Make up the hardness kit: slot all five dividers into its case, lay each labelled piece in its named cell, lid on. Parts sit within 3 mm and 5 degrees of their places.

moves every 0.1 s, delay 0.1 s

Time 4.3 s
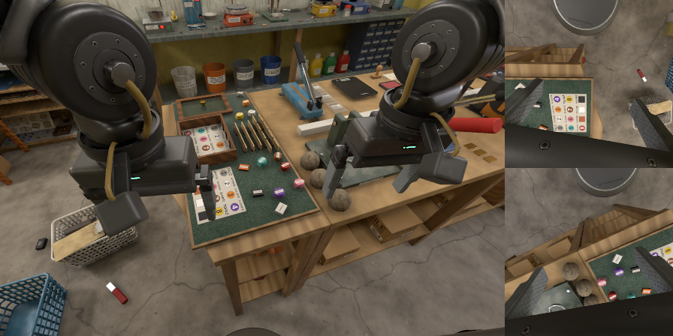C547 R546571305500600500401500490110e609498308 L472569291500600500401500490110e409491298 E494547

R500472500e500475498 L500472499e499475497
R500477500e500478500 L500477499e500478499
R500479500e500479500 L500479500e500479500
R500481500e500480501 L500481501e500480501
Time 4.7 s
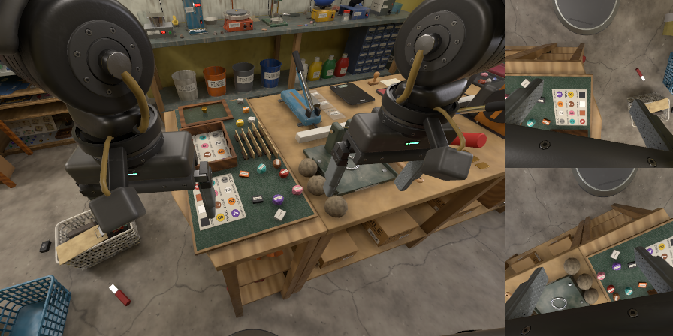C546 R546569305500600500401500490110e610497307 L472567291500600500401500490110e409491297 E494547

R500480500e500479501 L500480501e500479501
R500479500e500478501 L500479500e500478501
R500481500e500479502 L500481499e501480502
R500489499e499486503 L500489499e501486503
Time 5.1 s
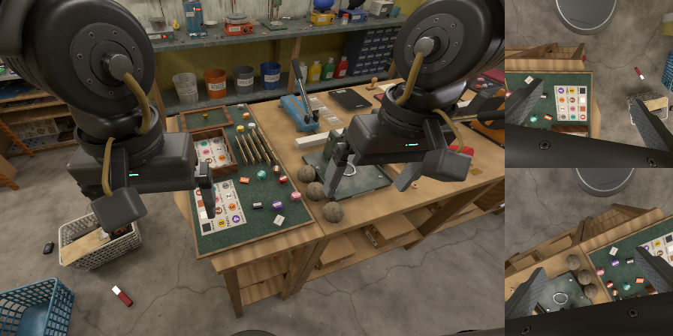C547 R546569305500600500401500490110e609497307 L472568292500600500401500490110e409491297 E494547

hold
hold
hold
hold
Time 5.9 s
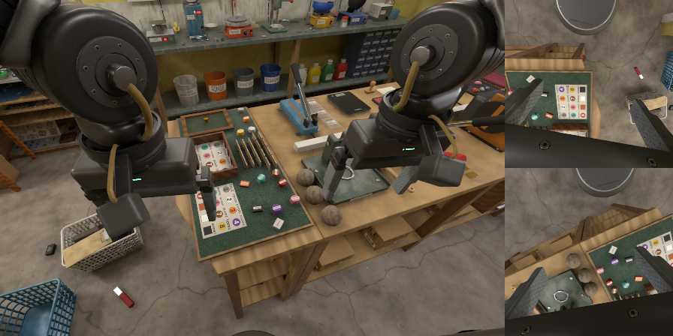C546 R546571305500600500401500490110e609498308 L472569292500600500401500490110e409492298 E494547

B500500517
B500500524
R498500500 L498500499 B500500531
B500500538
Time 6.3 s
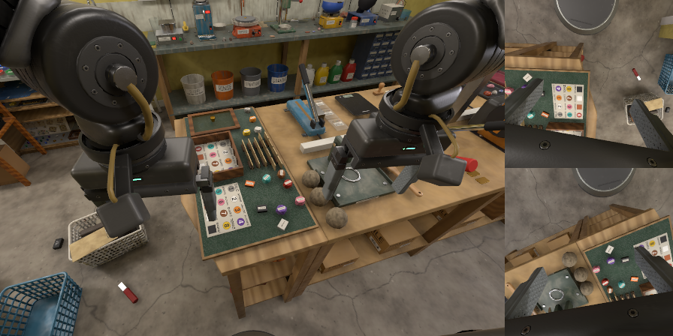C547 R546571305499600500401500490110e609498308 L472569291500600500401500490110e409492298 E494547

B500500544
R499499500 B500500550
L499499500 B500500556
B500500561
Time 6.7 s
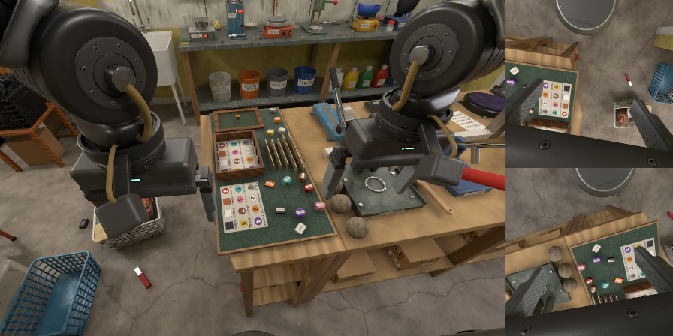C547 R546571305500600500401500490110e609498308 L472569291500600500401500490110e409492298 E494547

B500500566
B500500571
B500500574
B500500578
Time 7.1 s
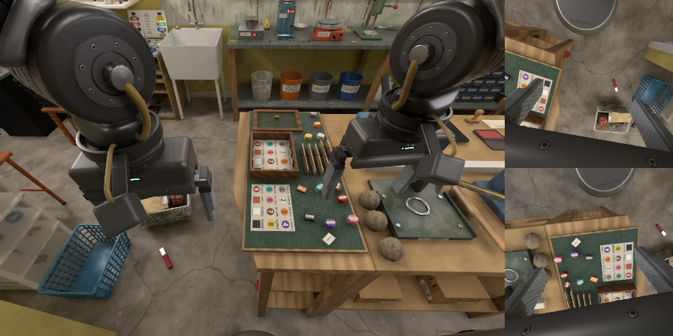C547 R546571305500600500401500490110e609498308 L471569291500600500401500490110e409491298 E494547

B500500581
R499500500 B500500583
B500500585
B500500586
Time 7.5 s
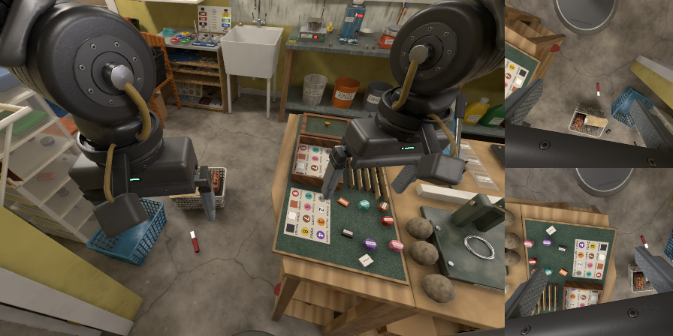C547 R546571305500600500401500490110e609498308 L471569291500600500401500490110e409491298 E494547

B500500588
L500500499 B500500588
B500500587
B500500584
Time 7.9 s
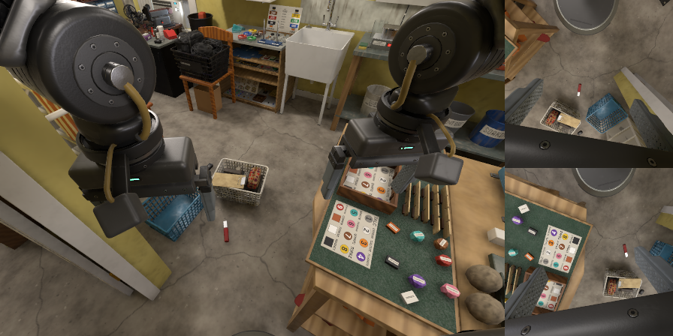C547 R546571305500600500401500490110e609498308 L471569291500600500401500490110e409491298 E494547

B500500584
B500500580
B500500576
B500500574
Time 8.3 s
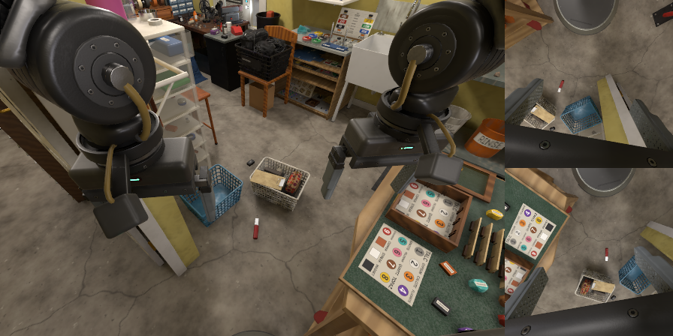C547 R546571305500600500401500490110e609498308 L471569291500600500401500490110e409491298 E494547

B500500569
B500500565
B500500560
R501500499 B500500554
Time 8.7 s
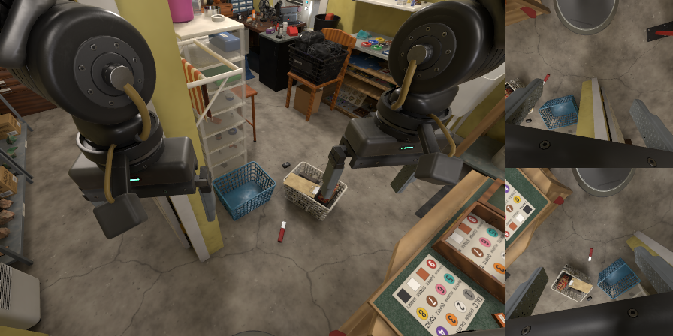C547 R546571305500600500401500490110e609498308 L471569291500600500401500490110e409491298 E494547

B500500548
B500500542
L501500500 B500500535
B500500530
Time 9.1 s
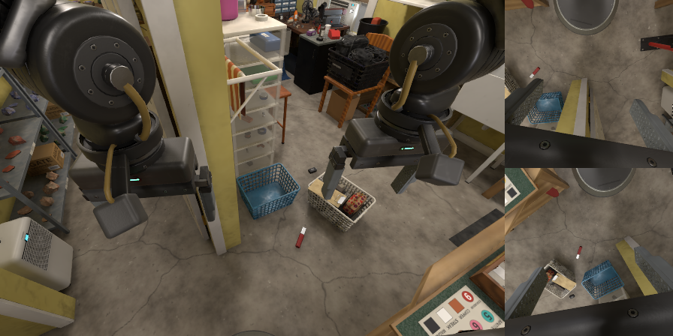C547 R546571305500600500401500490110e609498308 L471569291500600500401500490110e409491298 E494547

B500500522
B500500515
R502500499 L501500500 B500500507
R502500499
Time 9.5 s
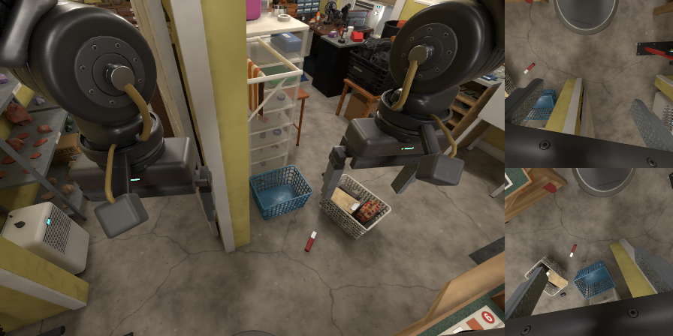C547 R546571305500600500401500490110e609498308 L471569291500600500401500490110e409492298 E494547

hold
hold
hold
hold
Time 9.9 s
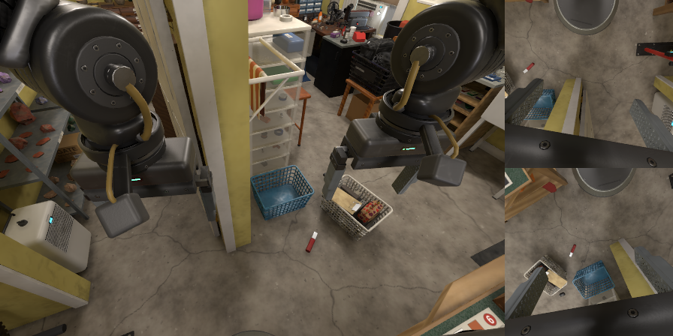C547 R546571305500600500401500490110e609498308 L471569292500600500401500490110e409492298 E494547

hold
L500500500500499500500
L501500500500497500500
L502500500500494500500
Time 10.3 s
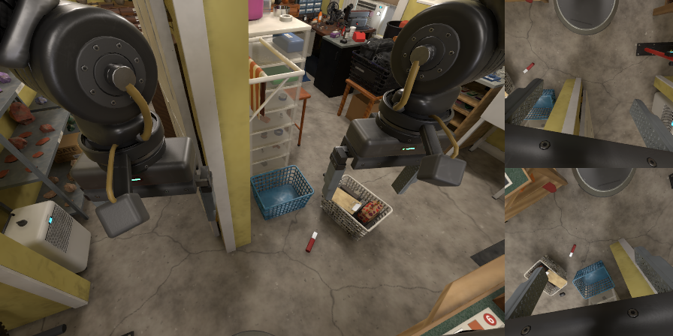C547 R546571305500600500401500490110e610498308 L472569292500600500401500489110e409492298 E494547

L502500500499491500500
L503500501499487500500e503497499
L503500502499484501500
L504500502499481501500e505496498
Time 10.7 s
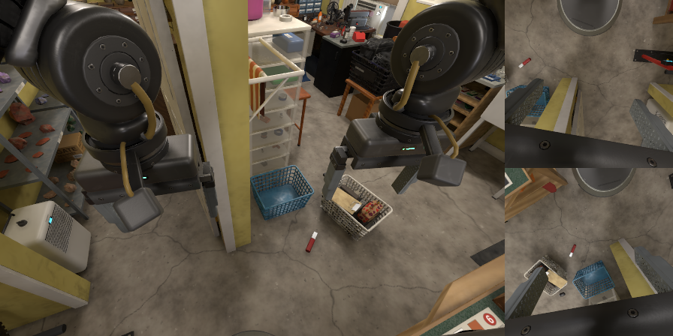C547 R546571305500600500401500490110e609498308 L472569292500600499403500477110e410491298 E494547

L505501501498478501500e505497498
L506500502499475501500e505496498
L506500503499472501500e506495498
L507501503499470501500e506495498
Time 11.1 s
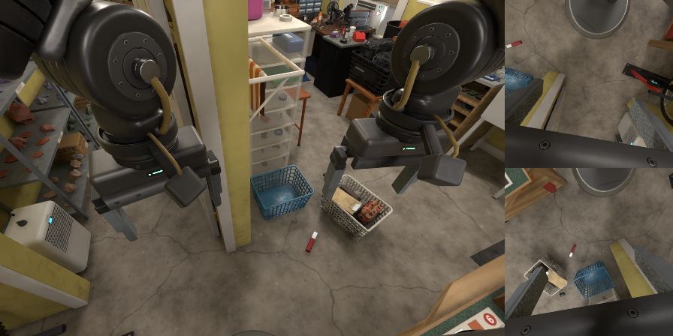C547 R546571305500600500401500490110e609498308 L474569293499600497414498448110e412490297 E494547

L507501504499468501500e507495498
L507501505499465502500e507495498
L507501506499463502500e507495498
L508501507499461502500e508495497
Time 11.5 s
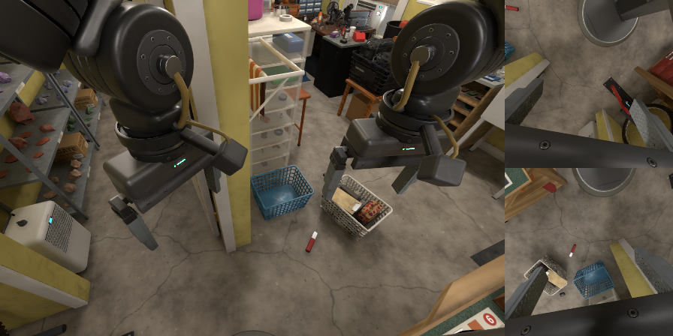C547 R546571305500600500401500490110e609498308 L477570294499600495446495416110e415488297 E494547

L508501507499460502500e508494497
L507501508499458503500e509494497
L507500509500457503500e509494497
L507501510500456503500e509495496
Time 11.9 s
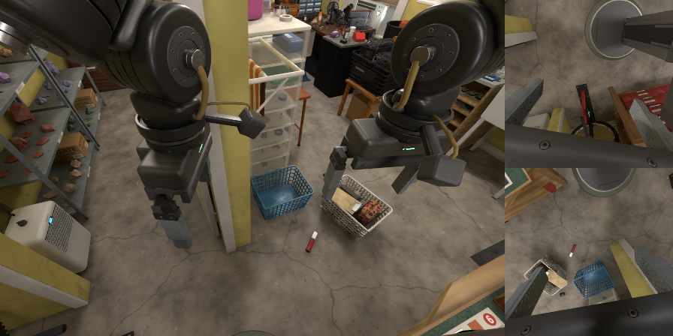C547 R546571305500600500401500490110e609498308 L480571297499600492500492400110e419486296 E494547

L507501511500456503500e509495496
L507501512501456503500e510495496
L506500513501456503500e510494496
L506500513501456503500e510494496
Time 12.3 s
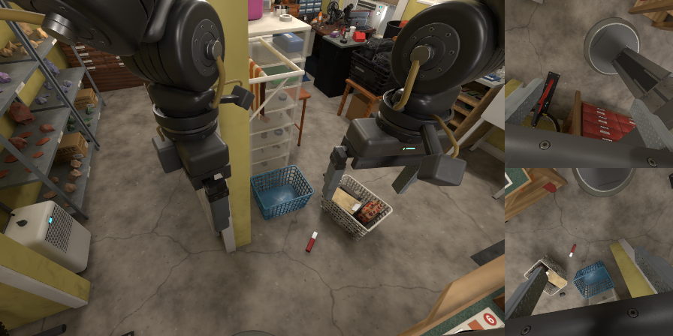C547 R546571305500600500401500490110e609498308 L483571302499600492559494419110e423483294 E494547

L505500513501456503500e509495496
L505500514502457503500e509495496
L504500514502458503500e509495496
L503500514502460502500e509495496
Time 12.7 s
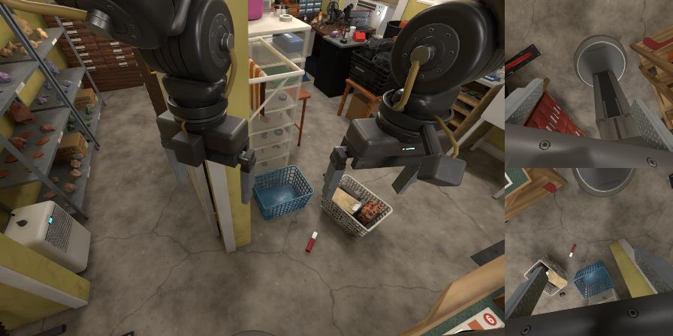C547 R546571305500600500401500490110e609498308 L485571308499600493595498469110e427481292 E494547

L503499514502461502500e508495496
L503499513502464502500e508496496
L502499513502465501500e507496496
L501499513502467501500e506496496
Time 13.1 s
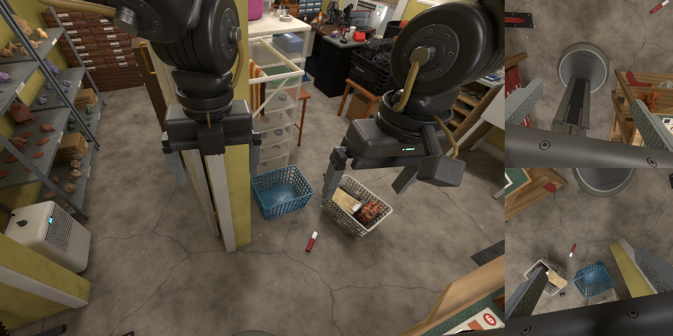C547 R546571305500600500401500490110e609498308 L487571313499600495597502524110e430479291 E494547

L501498512502470501500e506496496
L501498511502473501500e506498497
L501498510502476500500e505498497
L500498509501478500500e504498497
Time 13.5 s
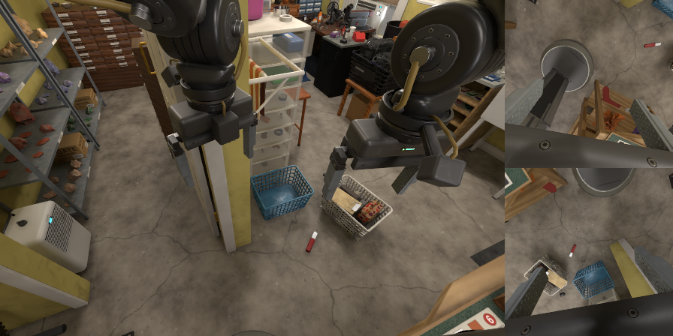C547 R546571305500600500401500490110e609498308 L487570318500600498578502563110e433478290 E494547

L500499507501482500500e504498498
L500499506501485500500e503498498
L500499505501488500500e503498498
L500499504501492500500
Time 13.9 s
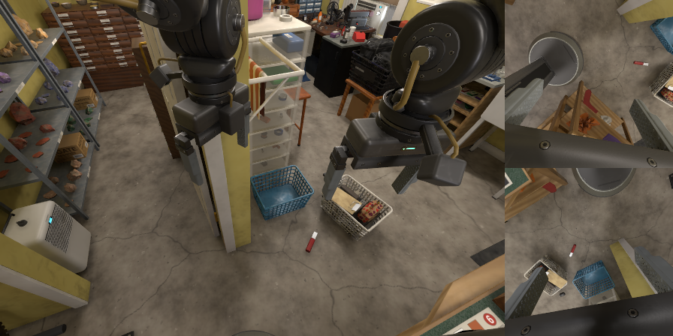C547 R546571305500600500401500490110e609498308 L487570322500600499558501581110e434477289 E494547

L500499502501495500500
hold
hold
hold
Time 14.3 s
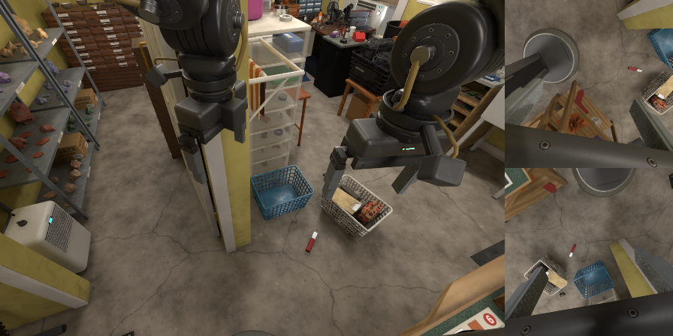C547 R546571305500600500401500490110e609498308 L487569323500600500551500586110e435477288 E494547

L500500500e506494493
Le513488484
Le518485478
Le520486477
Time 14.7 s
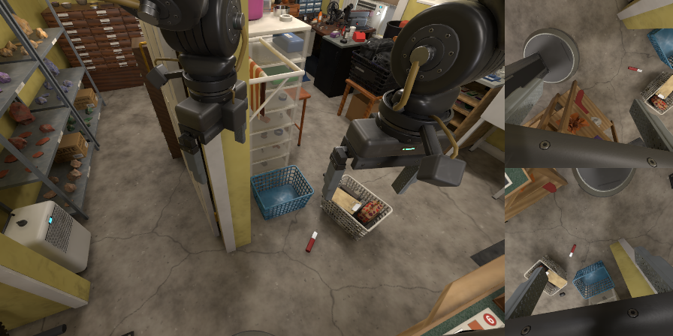C547 R546571305500600500401500490110e610498308 L488570323500600500551500586110e437475285 E494547

Le521488478
Le522490479
Le524492480
Le519494485
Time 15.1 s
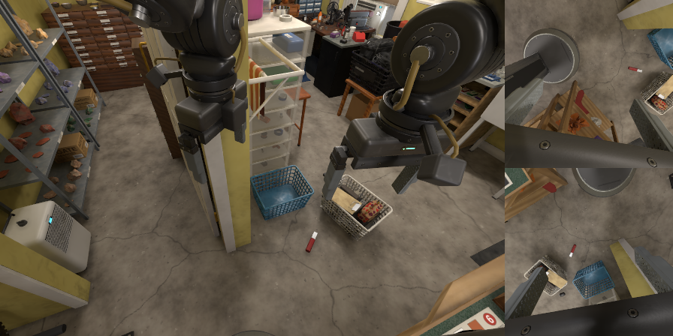C546 R546571305500600500401500490110e609498308 L487569323500600500551500586110e446469276 E494547

hold
hold
hold
hold
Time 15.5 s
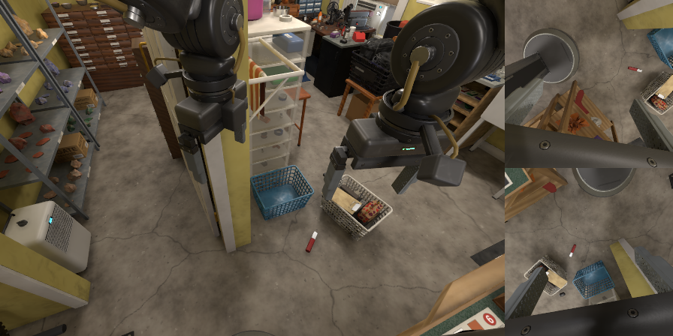C546 R546571305500600500401500490110e609498308 L487569323500600500551500586110e451468273 E494547

B505500500
B516500500
B531500500
B545500500
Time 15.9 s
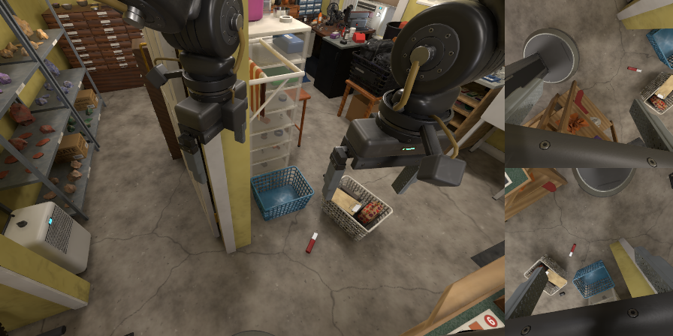C546 R546571306500600501401500490110e609498310 L487569323500600501551499586110e451468274 E494547

B554500500
B559500500
B561500500
B557500500
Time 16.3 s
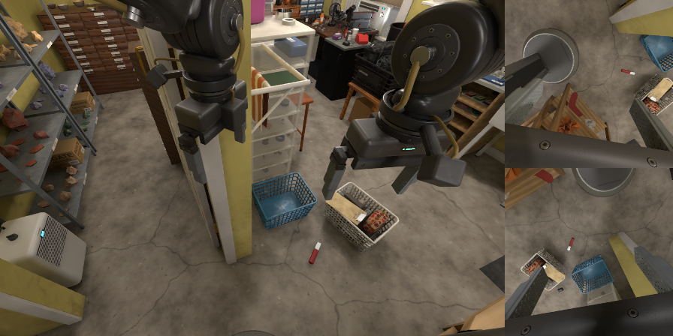C547 R546571305500600500401500490110e609498308 L487570323500600500551500586110e451468272 E494547

B549500500
B538500500
B523500500
B510500499
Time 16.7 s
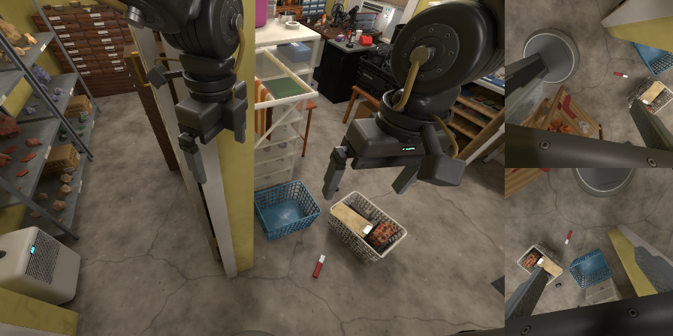C547 R546571305500600500401500490110e609498307 L487570323500600500551500586110e451468271 E494547

B503500496
B502500492
B505500486
B508500479
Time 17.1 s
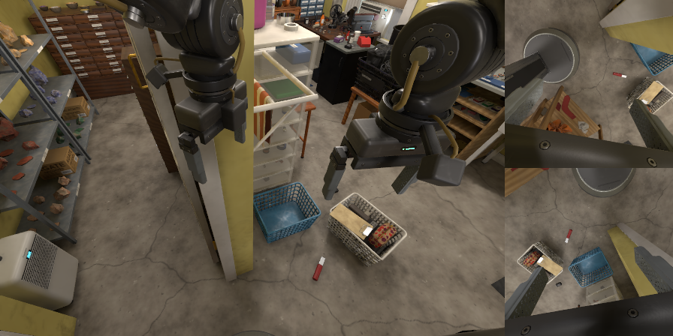C546 R546571305500600500401500490110e609498309 L487569323500600500551500586110e451468273 E494547

B511500473
B514500468
R501500500 L501500500 B516499463
B517499457
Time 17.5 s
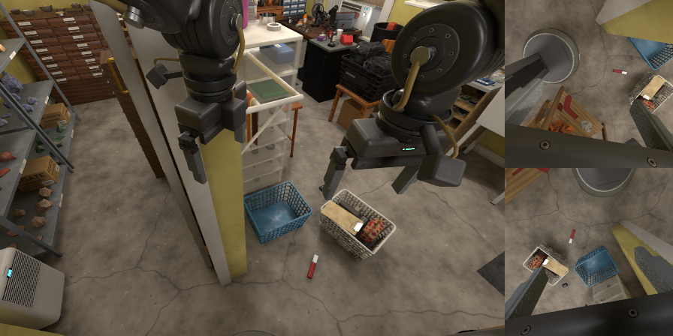C547 R546571305500600500401500490110e610498308 L487569323500600500551500586110e451468272 E494547

B519499453
R501500499 B521499449
B523499444
B525499439
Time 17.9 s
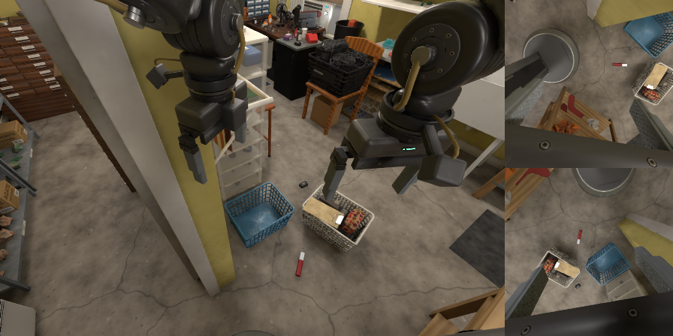C546 R547571305500600501401500490110e609498309 L488569323500600500551500586110e451468273 E494547

L501500501 B527498435
B528498431
B530498427
R502500499 B531498426
